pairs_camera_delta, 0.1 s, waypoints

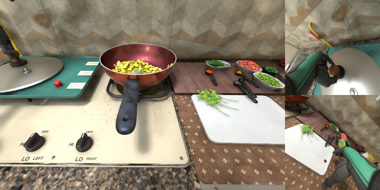R 451 40 262, 0 76 65, 0 -65 76, 96, tips 15 -12 123, 21 106 124, 4 106 125, -13 107 122, -28 104 102. L -487 -156 442, -1 76 65, 64 50 -58, 21, tips 11 -23 124, 18 -72 125, 7 -44 72, -10 -41 64, -22 -40 58. Base. Head 0 24. Camera 305, 0 -76 -65

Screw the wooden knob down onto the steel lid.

R: position x=+0 y=+1 z=+0 rotation rx=-0.1 ry=-0.1 rz=+0.0 | L: position x=+1 y=+0 z=+0 rotation rx=-0.1 ry=-0.1 rz=+0.1 grip=-16 thumb thumb_x=-6 thumb_y=-11 thumb_z=-1 index index_x=+5 index_y=+11 index_z=-2 middle middle_x=+0 middle_y=+0 middle_z=-1 ring ring_x=+0 ring_y=+0 ring_z=-1 little little_x=+0 little_y=+0 little_z=+0 | base forward=+0 left=+0 turn_left=+0.0
